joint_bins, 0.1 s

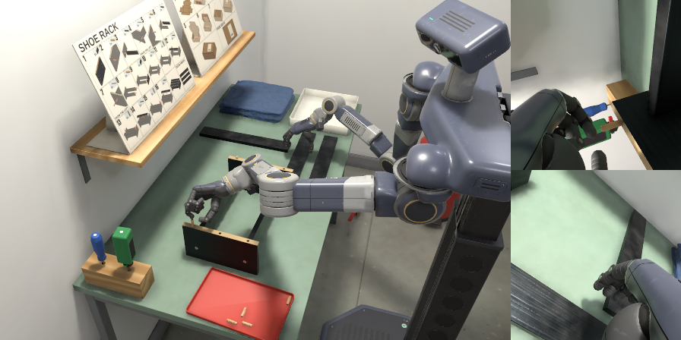R joints 71 23 -40 89 33 -73 -28, 467 -428 68, 0 0 -100, 100 -1 0, 80, tips 15 -1 124, 21 94 125, 4 95 125, -13 95 122, -28 96 107. L joints 6 82 -115 63 29 -84 45, 648 168 171, 15 85 -51, -98 18 1, 7, tips 18 -32 107, 18 -63 108, 6 -43 74, -10 -40 66, -22 -39 60. Torso joints 638. Base. Camera 205 1004 1093, 23 -75 -62, -95 -30 0

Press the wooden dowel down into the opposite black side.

128 128 128 128 128 127 128 214 128 128 128 128 128 128 128 128 128 128 128 128 128 128 128 129 129 129 129 129 128 128 19 128 128 128 128 128 128 128 128 128 128 128 128 128 128 128 127 128 128 128
